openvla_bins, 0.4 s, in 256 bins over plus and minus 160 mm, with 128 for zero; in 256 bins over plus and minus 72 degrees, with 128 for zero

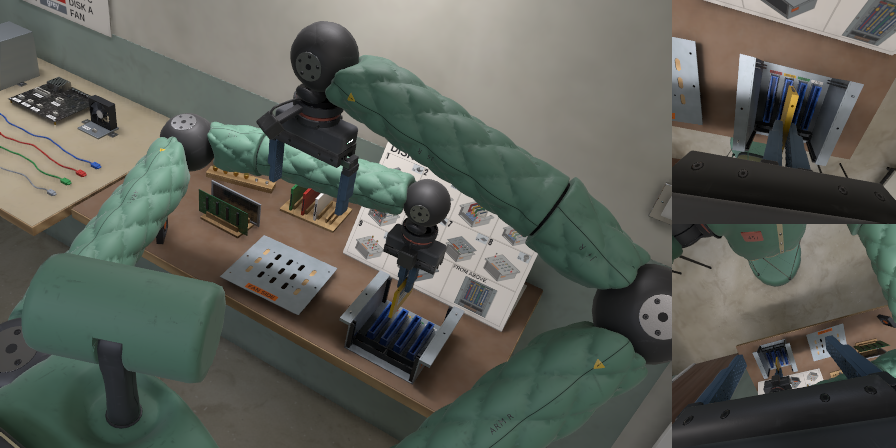R -41 -52 955, -13 78 61, -82 -43 37, 110. L 143 123 1323, -12 78 62, 85 40 -34, 6. Base. Camera 1034, 13 -78 -61

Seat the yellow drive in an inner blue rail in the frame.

128 128 128 128 128 128 255 124 156 150 128 128 128 0 128 128 128
